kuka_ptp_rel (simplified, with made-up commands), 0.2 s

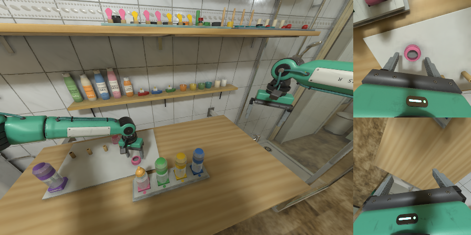R joints 132 54 -122 96 -67 90 -117, 581 -363 1168, 0 0 -100, 47 88 0, 110. L joints 101 46 -117 105 93 -70 51, 569 245 917, 0 0 -100, 10 100 0, 71. Torso joints 649. Base. Camera 144 2 1459, 83 2 -55, 3 -100 0

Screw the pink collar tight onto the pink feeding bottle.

L: PTP_REL {A1 -1.67, A2 -0.27, A3 -0.39, A4 -0.39, A5 -1.42, A6 1.32, A7 0.37}
